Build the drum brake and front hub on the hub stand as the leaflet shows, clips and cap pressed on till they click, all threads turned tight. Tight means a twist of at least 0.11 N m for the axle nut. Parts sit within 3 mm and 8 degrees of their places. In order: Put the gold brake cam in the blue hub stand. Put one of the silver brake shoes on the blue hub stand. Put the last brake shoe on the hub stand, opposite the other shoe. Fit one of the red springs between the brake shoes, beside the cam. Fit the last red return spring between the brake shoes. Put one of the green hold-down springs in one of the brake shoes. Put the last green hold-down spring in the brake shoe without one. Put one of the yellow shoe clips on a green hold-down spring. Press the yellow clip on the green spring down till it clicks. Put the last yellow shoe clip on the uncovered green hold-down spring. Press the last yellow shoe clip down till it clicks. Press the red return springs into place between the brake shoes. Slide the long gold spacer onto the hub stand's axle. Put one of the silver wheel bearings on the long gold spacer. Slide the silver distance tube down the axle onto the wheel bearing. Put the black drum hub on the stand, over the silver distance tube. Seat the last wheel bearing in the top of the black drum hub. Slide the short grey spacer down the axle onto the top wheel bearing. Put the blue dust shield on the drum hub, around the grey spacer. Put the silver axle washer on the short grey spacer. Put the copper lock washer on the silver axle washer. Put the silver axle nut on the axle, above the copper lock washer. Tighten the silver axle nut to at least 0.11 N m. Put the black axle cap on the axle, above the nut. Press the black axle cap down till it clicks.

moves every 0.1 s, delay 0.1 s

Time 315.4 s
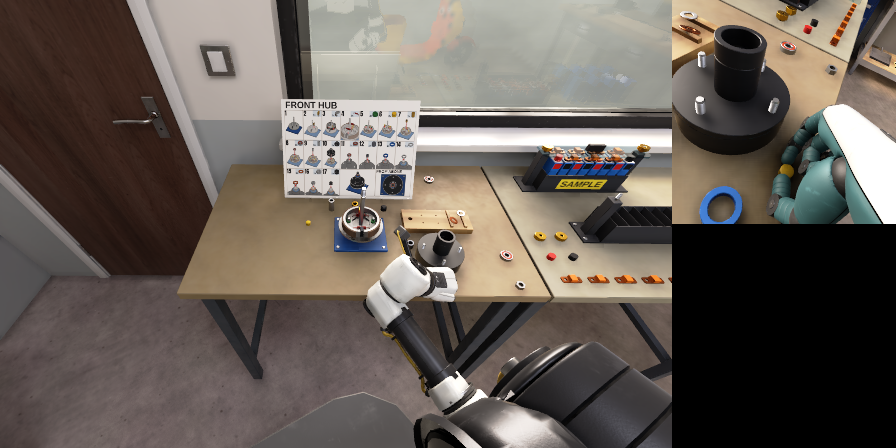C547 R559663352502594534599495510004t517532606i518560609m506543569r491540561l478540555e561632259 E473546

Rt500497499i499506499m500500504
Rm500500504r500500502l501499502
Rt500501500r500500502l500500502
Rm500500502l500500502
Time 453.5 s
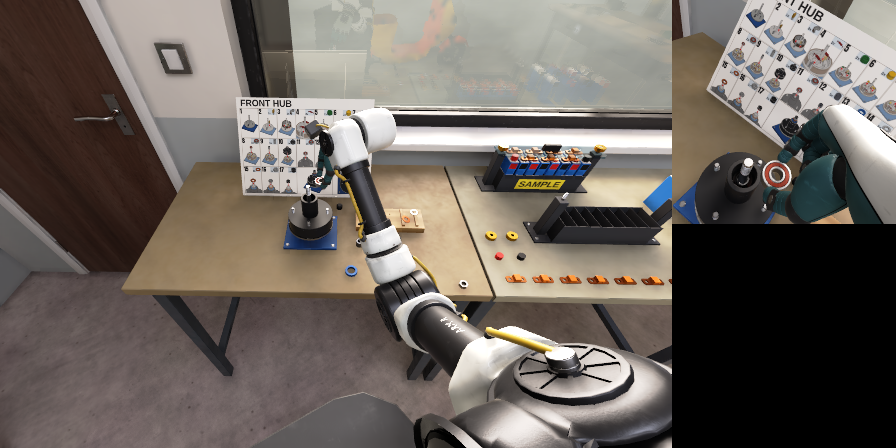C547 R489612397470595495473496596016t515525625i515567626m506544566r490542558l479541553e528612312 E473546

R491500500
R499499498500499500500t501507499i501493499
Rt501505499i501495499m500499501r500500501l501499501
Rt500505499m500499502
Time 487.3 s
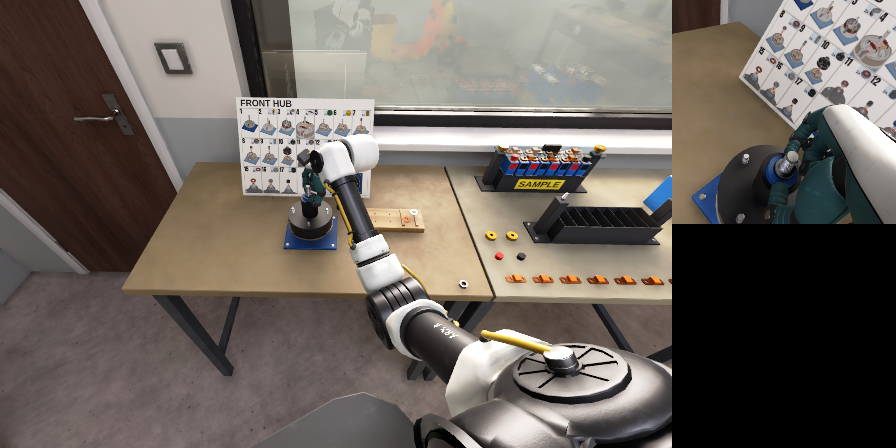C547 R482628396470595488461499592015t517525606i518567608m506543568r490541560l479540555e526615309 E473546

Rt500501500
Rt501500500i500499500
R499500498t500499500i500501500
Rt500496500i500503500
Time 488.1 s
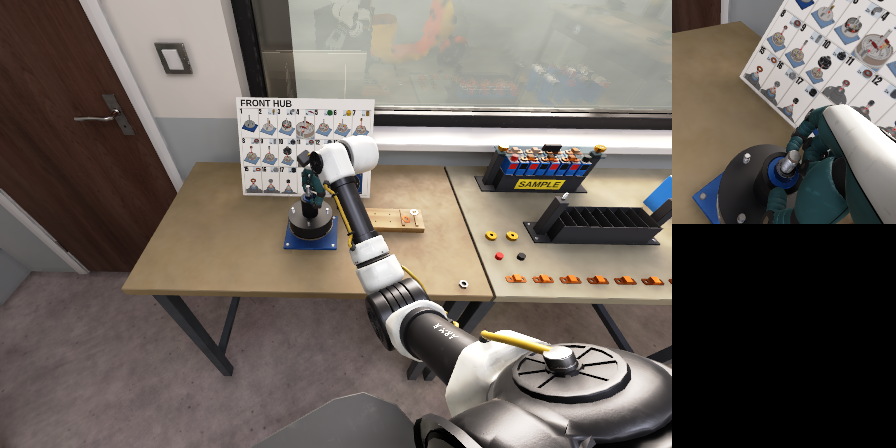C547 R482629396470595488461499592023t517520606i517573608m506543570r490541561l478540556e526615308 E473546

Ri499501499r500499503
Ri500499500m500500502
Rl501500501
Rr500501501
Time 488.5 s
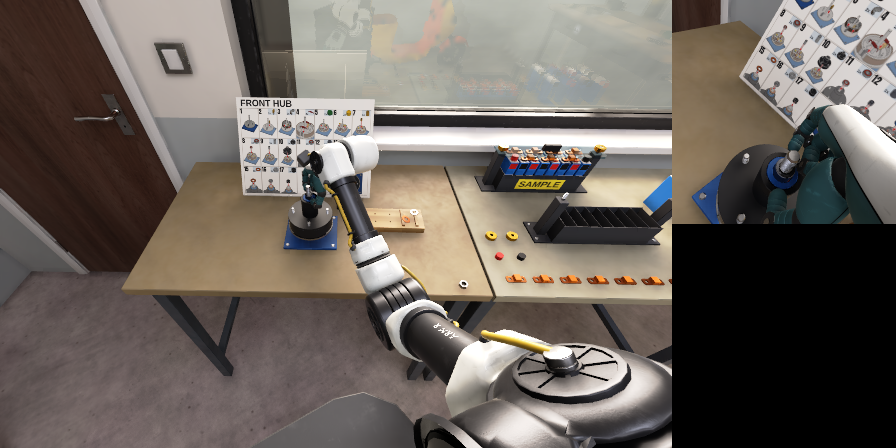C547 R482629396470595488461499592025t517519606i516575608m506543574r490540565l478540558e526615308 E473546

Ri500499500
R499496499t500501500r500500501l500499501
R499487499
R500477498
R504472499
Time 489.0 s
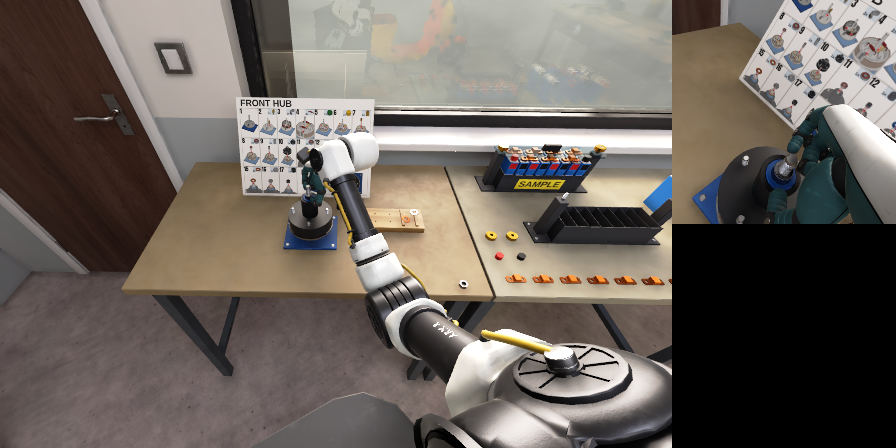C547 R482626396470595489461499592024t516520606i516574608m506543574r490540566l478539560e526615309 E473546

R510474500500501500500t500503500i500497500
R525485504499503500500i500496499r500500499l501500499
R541500507499504501500i500498500r500501500l501500500
R551511508499505501500t501504499i501495498m500500499r500501499l500500499
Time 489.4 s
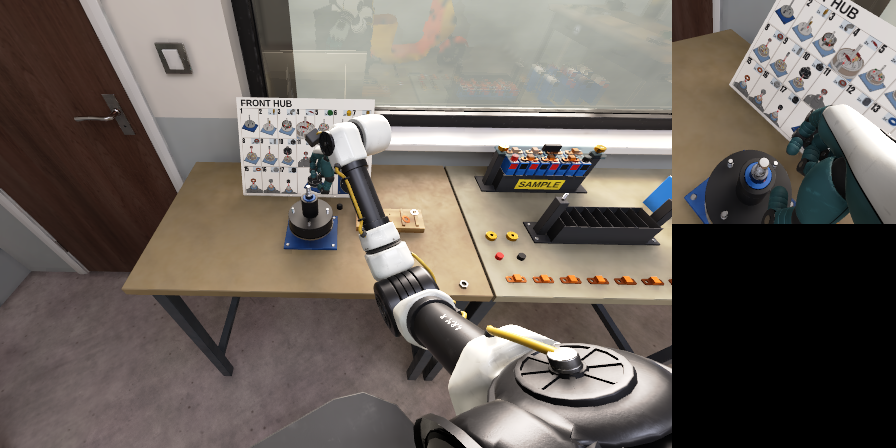C547 R492619398469595489465499594020t516522606i517571607m506543574r490540566l479539559e535612313 E473546

R553514508500505501500t500499500i500500501m500500501r500500501l500500501
R551516508500505501500t500499500
R549519508500506500500t500499501i500502501
R548521508500506500500i500501500
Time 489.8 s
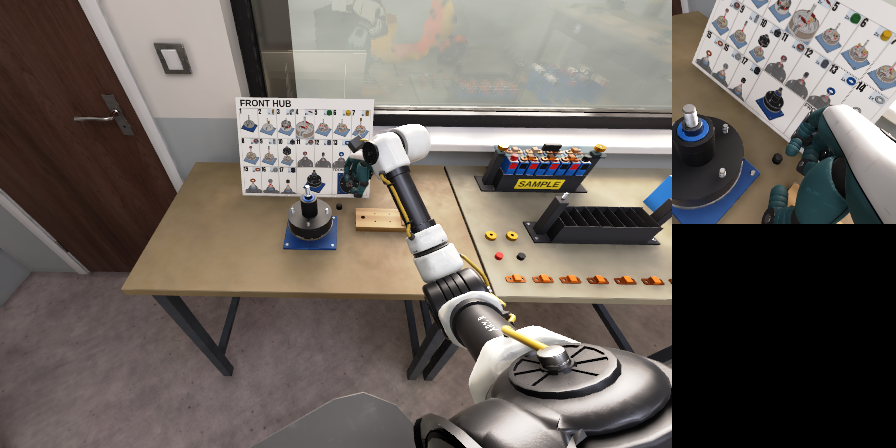C547 R511626402468594491471499596019t516522606i517570608m506543575r490540566l479539560e550612311 E473546

R548523508500505501500
R549524508500505501500
R548524507500505500500
R548524507500505500500
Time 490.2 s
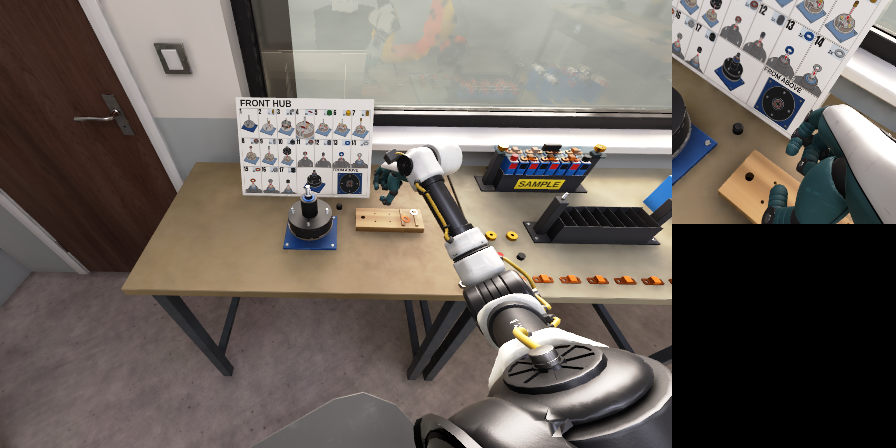C547 R532636406466594493478500598019t517523607i517571608m506543575r490540566l479539560e566609308 E473546

R547523508500505501500
R547523508500505500500
R546521507500505500500
R538516505500505500500
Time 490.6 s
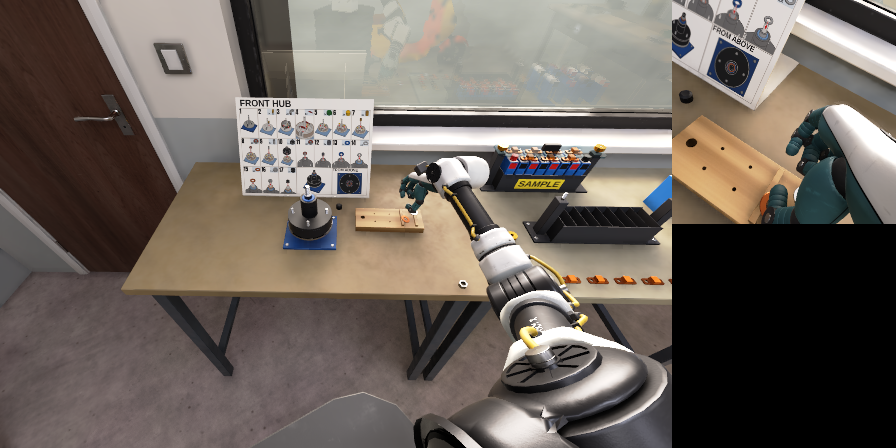C547 R554648410465593494486501599019t517523607i517571608m506543575r490540566l479539560e575603307 E473546

R527510504
R514505502501502500500
R504500499
hold
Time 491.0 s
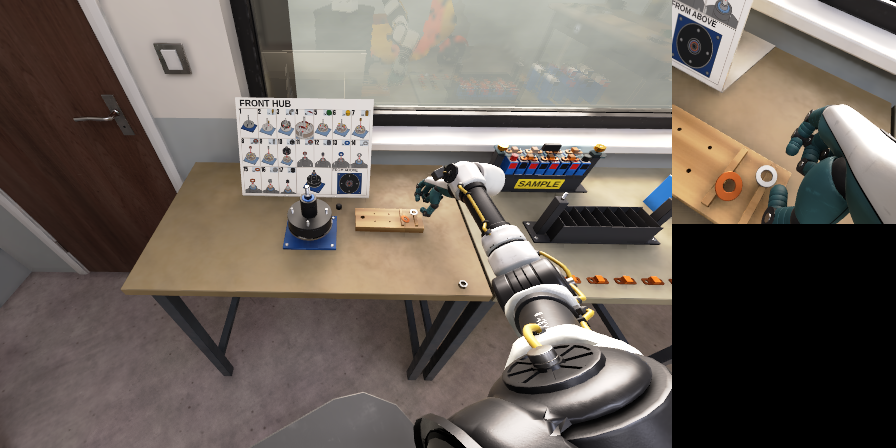C547 R562651411464593496489500599019t517523607i517571608m506543575r490540566l479539560e576602308 E473546

hold
R499493500500492496500
R498488501501485494500
R497486501502482493500
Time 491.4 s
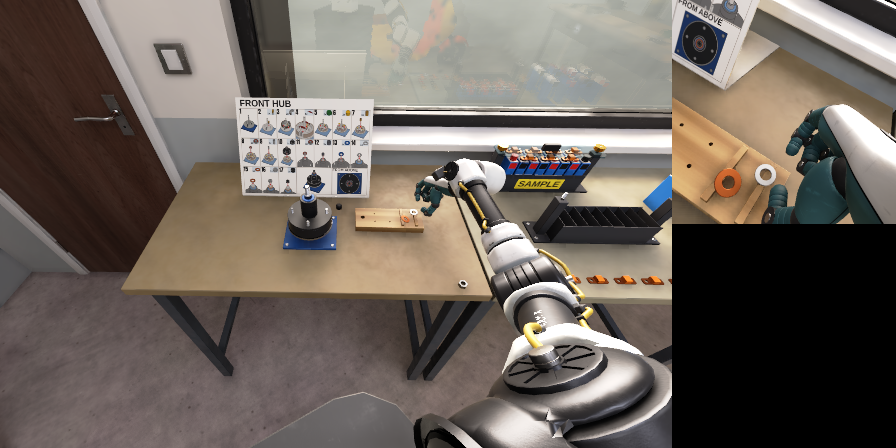C547 R562650412468594494482500598019t517523607i517571608m506543575r490540566l479539560e575601310 E473546

R497490499502484494500
R498493499501490496500
R499496498
hold
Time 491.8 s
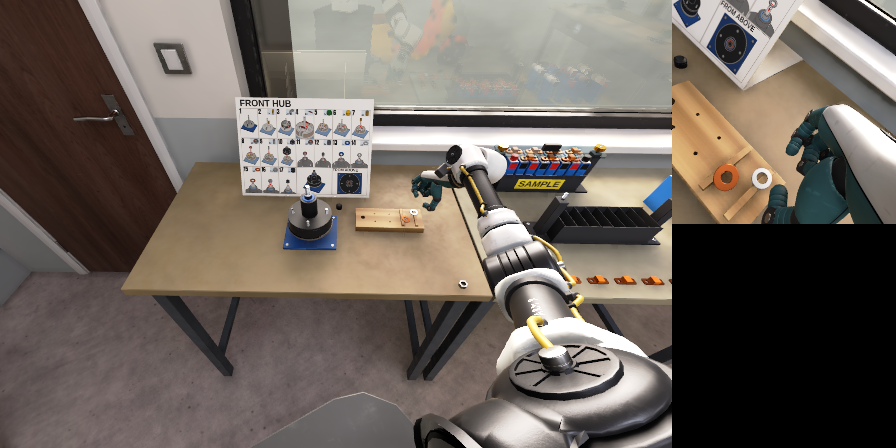C547 R561647412476597491464500593019t517523607i517571608m506543575r490540566l479539560e572598314 E473546

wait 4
R500497498
hold
hold
hold
B500499501
B500495504
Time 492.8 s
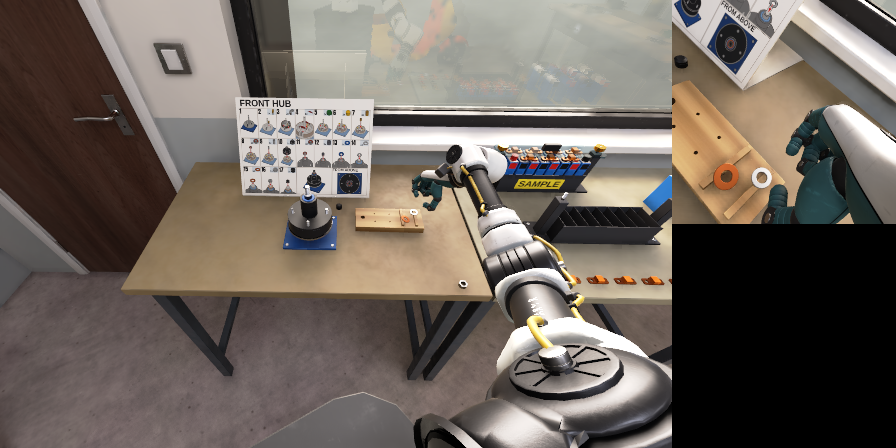C547 R562647412476597491464500593019t517523607i517571608m506543575r490540566l479539560e572598314 E473546

B499493505
hold
hold
hold
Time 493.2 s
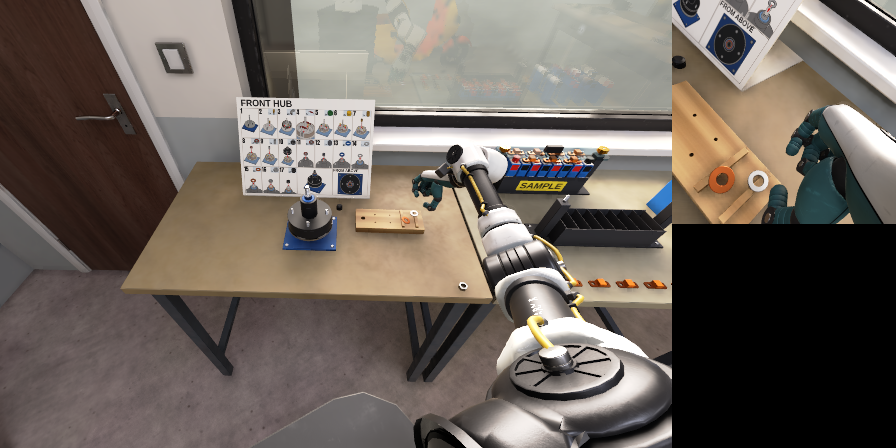C547 R561647411475596490464500593019t517523607i517571608m506543575r490540566l479539560e572598314 E473546

hold
hold
hold
hold
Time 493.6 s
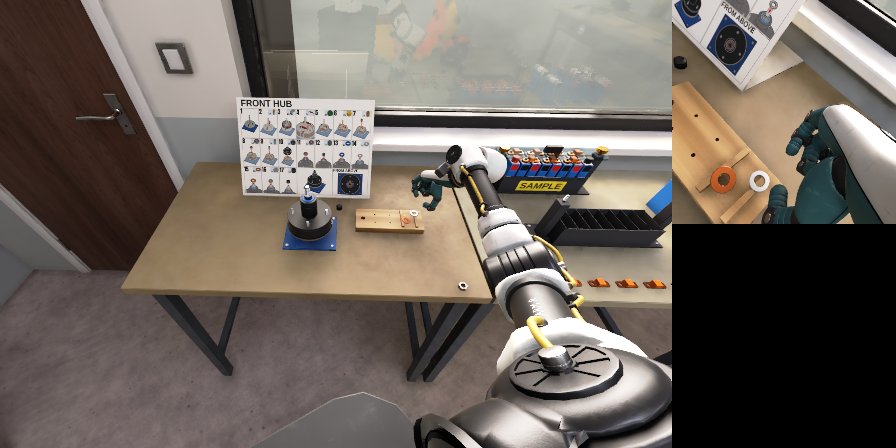C547 R562647412476597491464500593019t517523607i517571608m506543575r490540566l479539560e573598315 E473546

R500503498502492497500
R500508498503485494500
R500511498503482494500
R500511498503484494500
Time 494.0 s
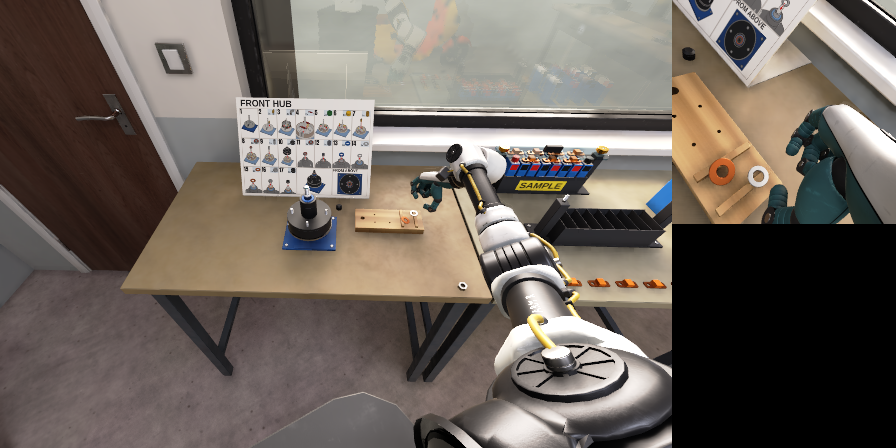C547 R562650412482598490452500588019t517523607i517571608m506543575r490540566l479539560e568595319 E473546

R500507497502490496500
hold
hold
R500497497501500500500
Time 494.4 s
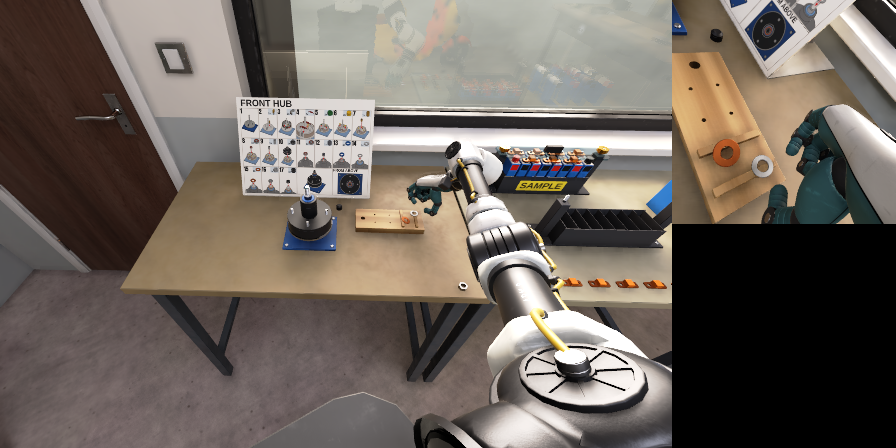C547 R563653411487599490441500581019t517523607i517571608m506543575r490540566l479539560e565593321 E473546

hold
hold
hold
hold
hold
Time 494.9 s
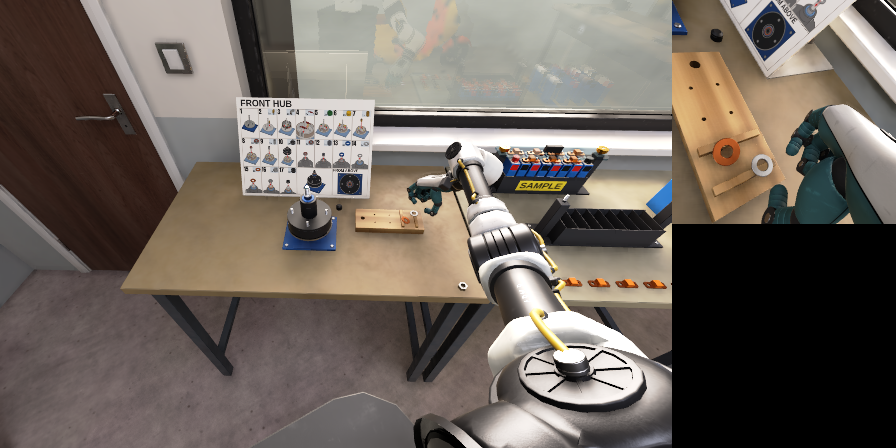C547 R563653411487599491441500581019t517523607i517571608m506543575r490540566l479539560e566594321 E473546

R499497497
hold
R499497497
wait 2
R498498497500507500500
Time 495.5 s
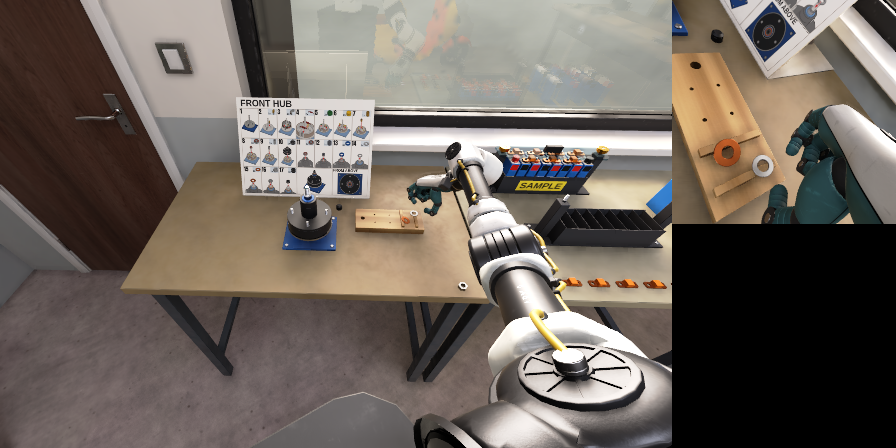C547 R562653411487599491441500581019t517523607i517571608m506543575r490540566l479539560e566594320 E473546

R496499496500514500500
R495500494500517500500
R495500495500518500500
R495500495500519500500
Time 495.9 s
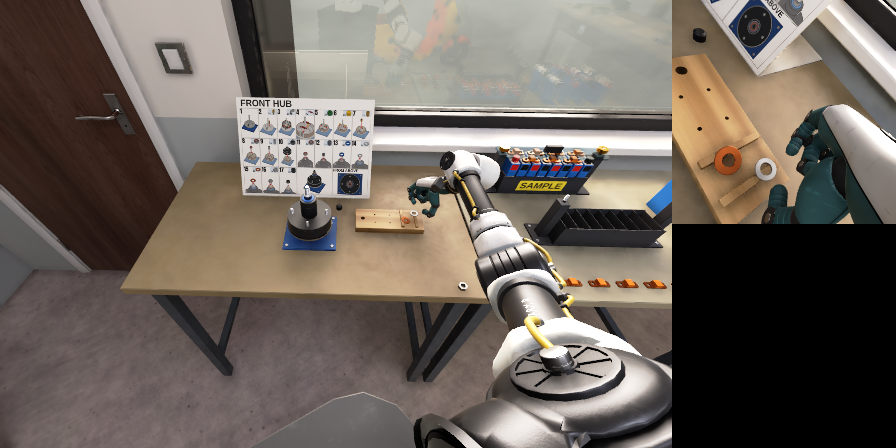C547 R561653411486599493455500589019t517523607i517571608m506543575r490540566l479539560e570600314 E473546

R494501496500519500500
R494501496500518500500
R495501497500516500500
R497504497500511500500
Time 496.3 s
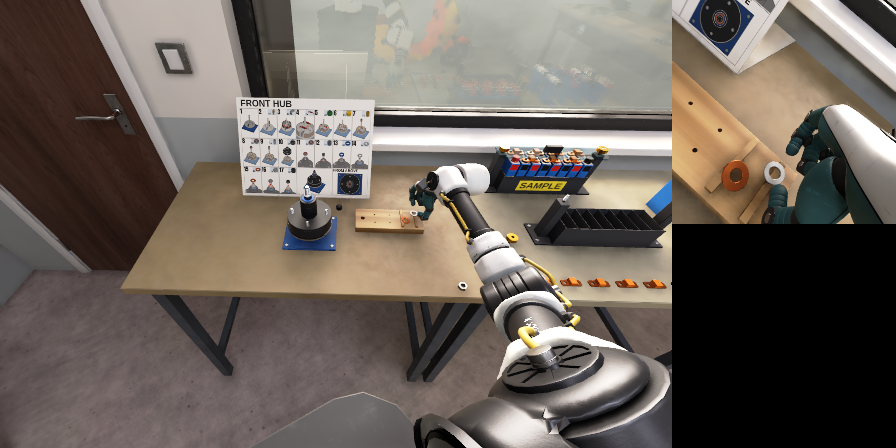C547 R559654410485599497481500598019t517523607i517571608m506543575r490540566l479539560e572606307 E473546

R498508498
R499506498
hold
hold
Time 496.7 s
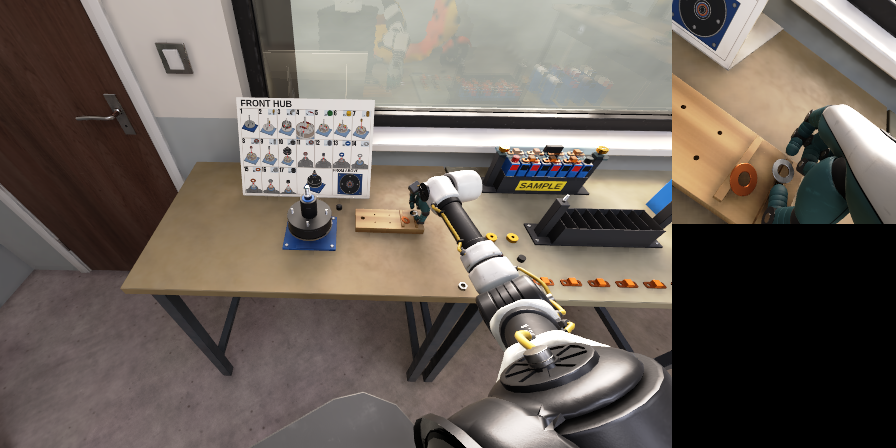C547 R559657409484599498490500600019t517523607i517571608m506543575r490540566l479539560e571609305 E473546

Rt501505500i501495500
hold
Ri500495500
Rt500502500i500495500
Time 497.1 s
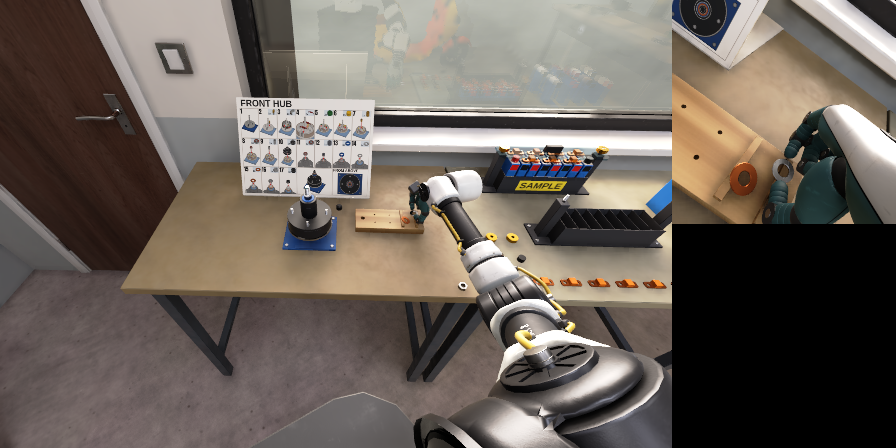C547 R559657409484599498490500600013t518527607i518566608m506543575r490540566l479539560e571609305 E473546

Ri500495500
Rt500502500i501495500
Rt500503500i501495500
Rt500500499i500499499
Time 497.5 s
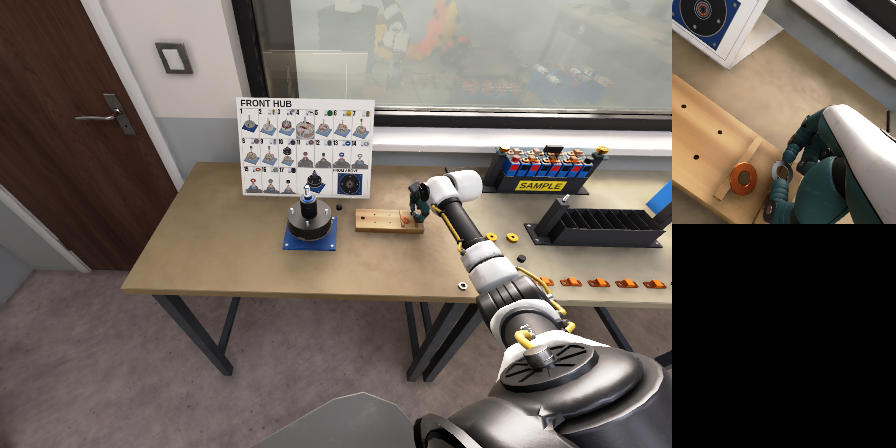C547 R559657409484599498490500600009t518529607i518562608m506543575r490540566l479539560e571609305 E473546

Rt500502498i500498498m500500498r500500498l500500498
R499499499m500500497r500500497
Rt500503499i501496499m500500497r500500497l501500497
Rm500500497r500500497
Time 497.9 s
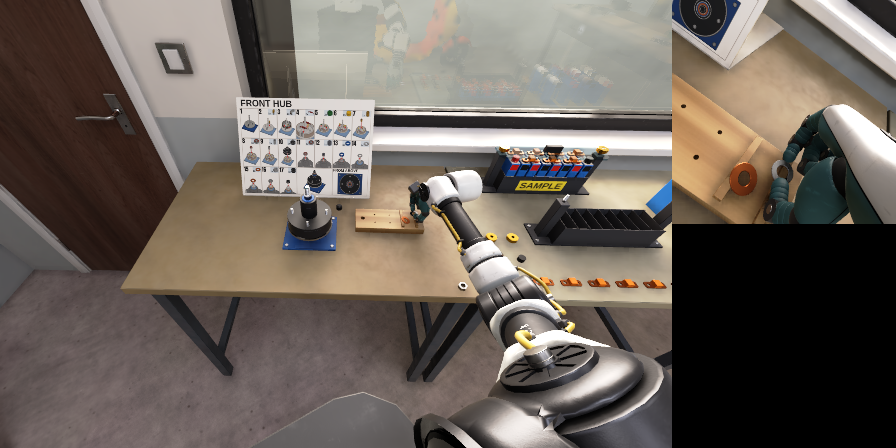C547 R559657409484599498490500600009t518529606i518562608m506543572r490540564l478539558e571609305 E473546

Rm500500497l501501498
R499497498
R495490498m500500498r500501498l500501499
R488482497500499500500
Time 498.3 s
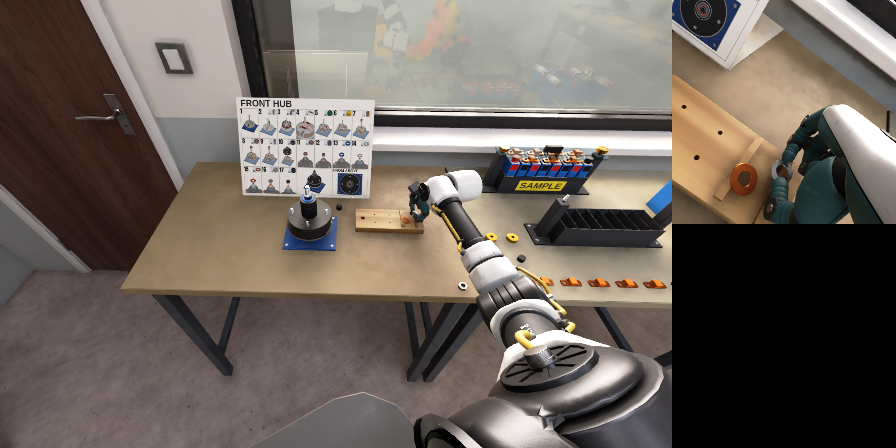C547 R558657409484599498490500600008t518529607i518562609m507543569r490540562l479540556e571609305 E473546

R475474495500497500500
R463472492500496500500
R455469491500495500500
R453468491500495499500
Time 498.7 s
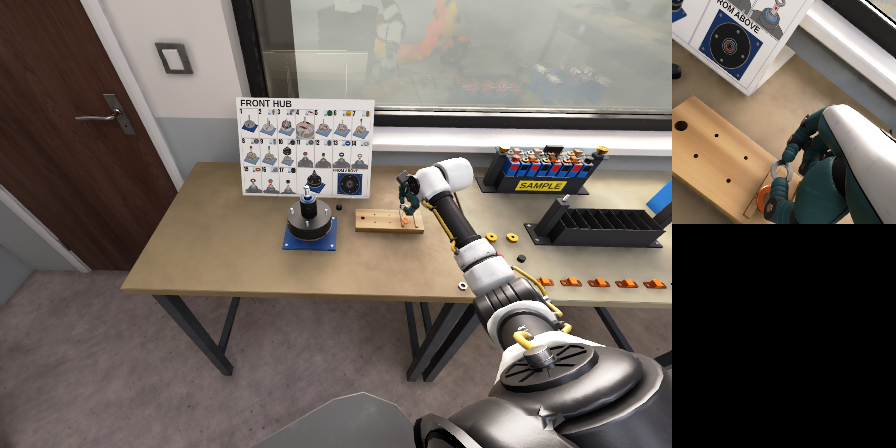C547 R547647407485599498486500599008t518530607i518562609m507543568r490541561l479540555e570610305 E473546

R455468491500495499500
R456469491499494500500
R455468491499494500500
R454468491500494500500
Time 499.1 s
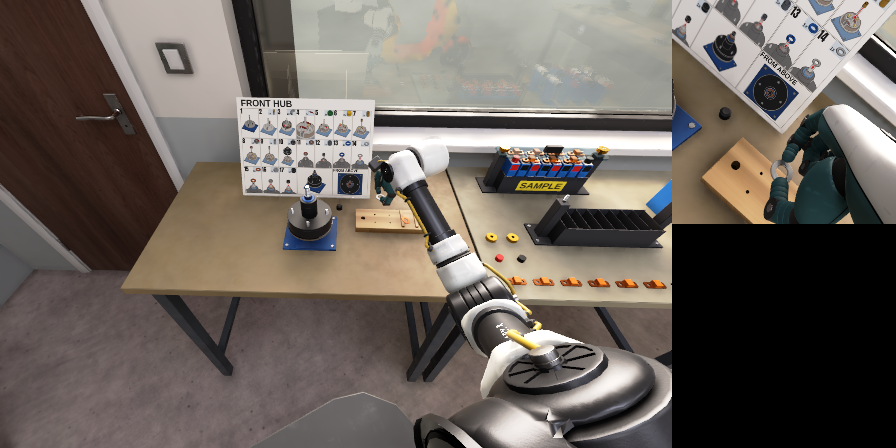C547 R526632403486599496477501597008t518530607i518562609m507543568r490541561l479540555e556613309 E473546

R453470491500495500500
R452472491500495500500
R451475490500494500500
R449477490500494499500
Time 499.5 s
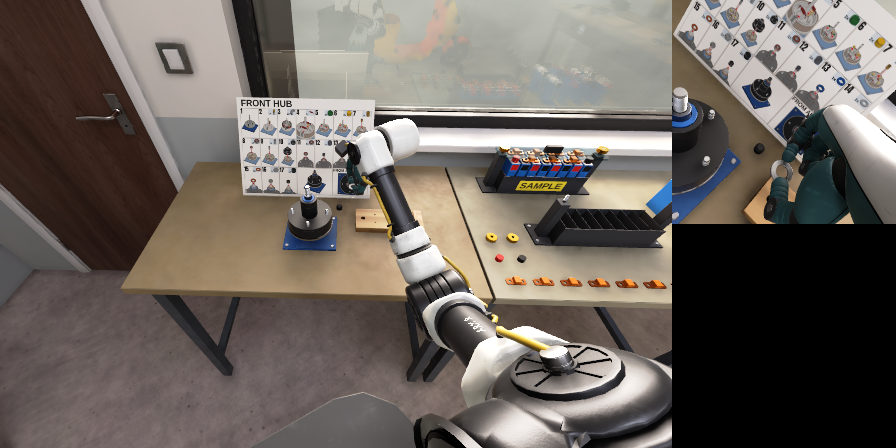C547 R509623400486599495471500596008t518530607i518562609m507543568r490541561l479540555e543613311 E473546

R449483489500494499500
R449489489500494500500
R458496491500495500500
R470499494500496500500
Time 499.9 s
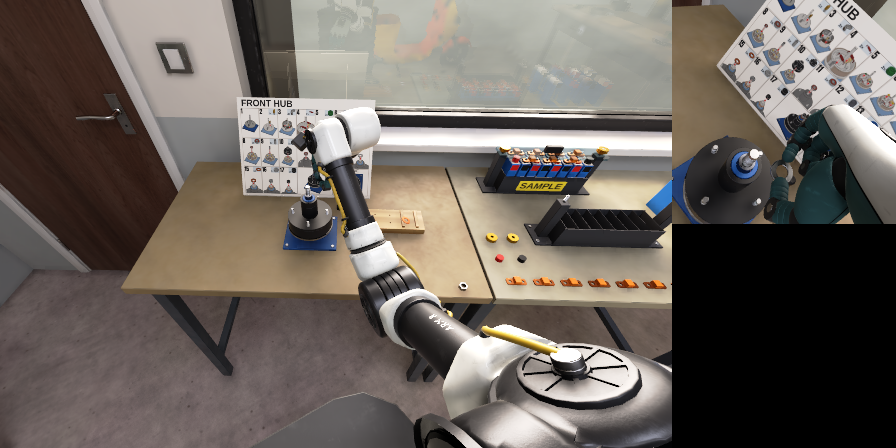C547 R488617396487599494463501593008t518530607i518562609m507543568r490541561l479540555e523611312 E473546

R484500496
hold
hold
hold
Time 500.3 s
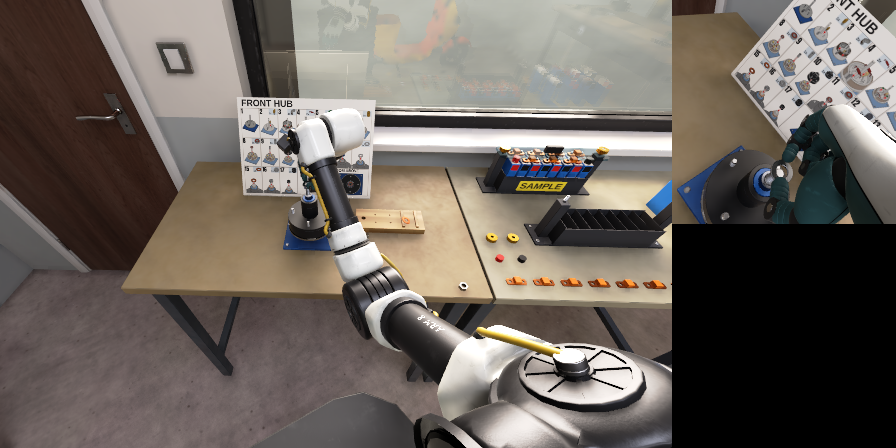C547 R482618396487599493460501592008t518530607i518562609m507543568r490541561l479540555e516610311 E473546

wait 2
R499499499
R500499499
R500499499
hold
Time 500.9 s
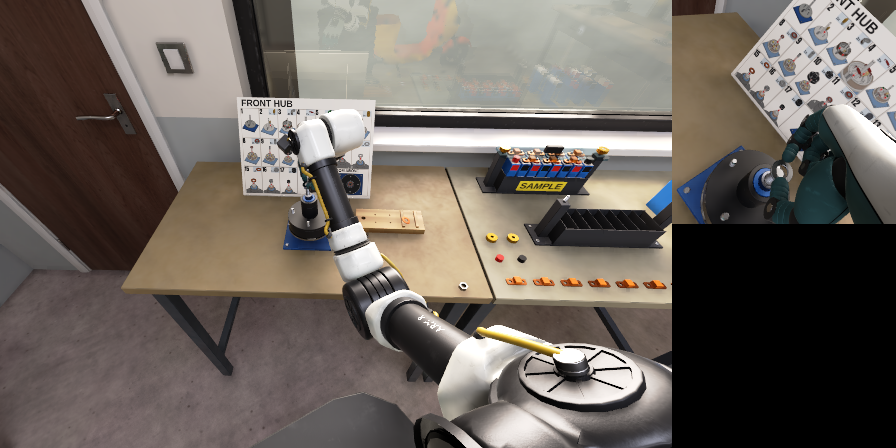C547 R482618396487599493460501592008t518530607i518562609m507543568r490541561l479540555e517610311 E473546

hold
R500502499500500498500
R500505499501500497500
R499506498
R499505498
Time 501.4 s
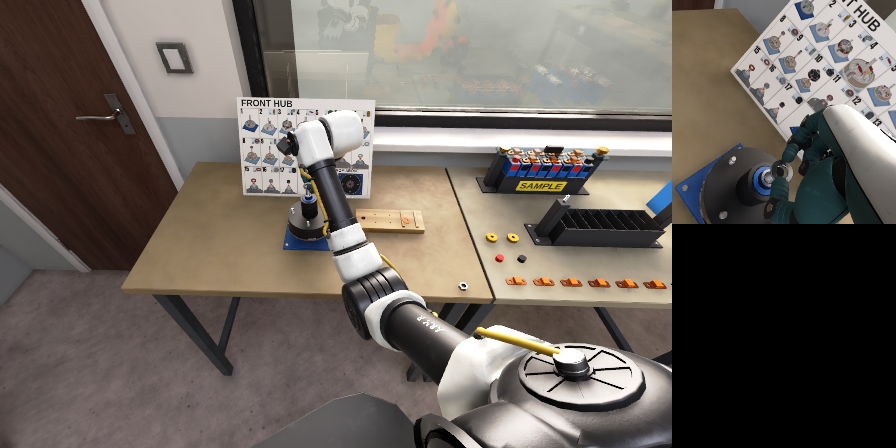C547 R482619396489599494460501592008t518530607i518562609m507543568r490541561l479540555e516610310 E473546

hold
hold
hold
R500505499
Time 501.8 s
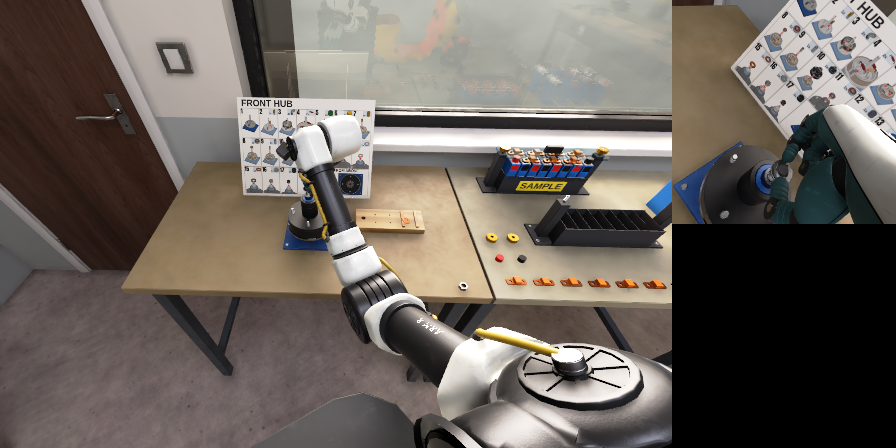C547 R482621396490599494460501592008t518530607i518562609m507543568r490541561l479540555e516611310 E473546

R500511499
R500512498
R500507498
R499503498
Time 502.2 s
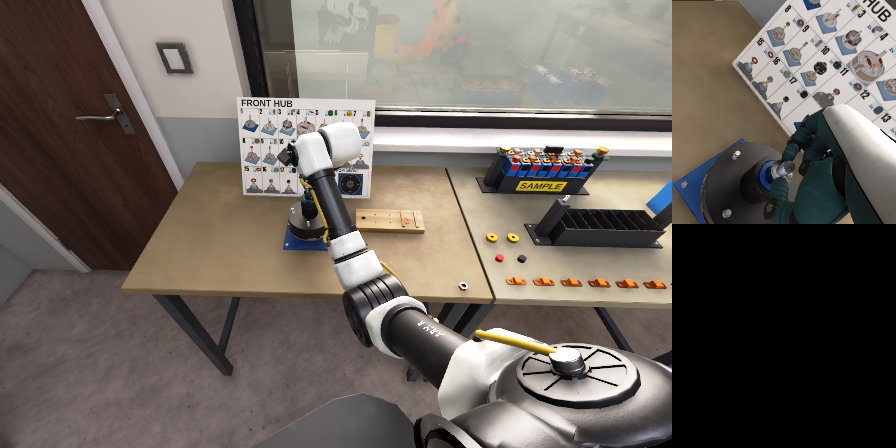C547 R482625396490599494460501592008t518530607i518562609m507543568r490541561l479540555e517612308 E473546

hold
hold
Rt500501500i500497499
R500499499t500499500i500499500
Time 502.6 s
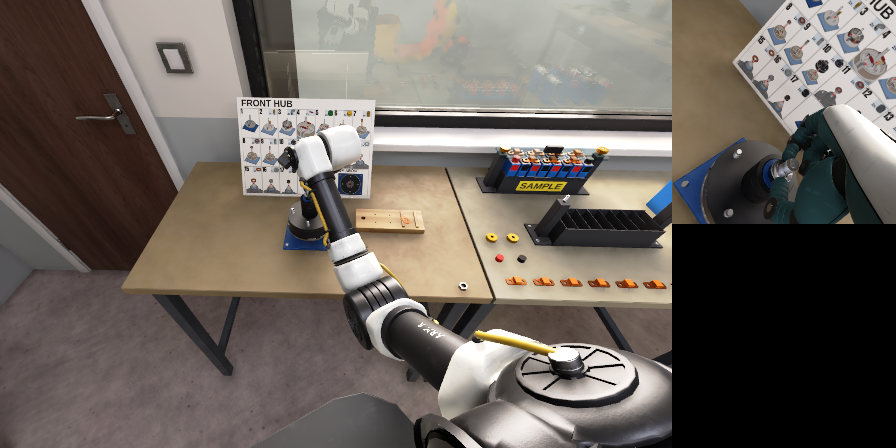C547 R482626396490599494460501592008t518530607i518562609m507543568r490541561l479540555e517613308 E473546

Rt500498500i500502500
Rt500495501i500505500
Rt499492501i499510499m500500502r500500501l500500501
Rt499496500i499507499m500500504r500500502l500500502
